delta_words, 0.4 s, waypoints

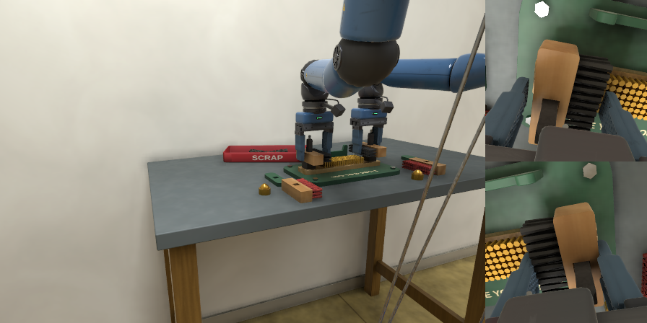R 374 198 899, 0 100 0, 95 0 32, 58. L 198 199 840, 0 100 0, 95 0 32, 74. Base. Camera 1083, -1 25 97, 100 3 0

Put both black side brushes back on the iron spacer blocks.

R right 0 tipaway 0 open 16 L right 0 tipaway 0 B500500500
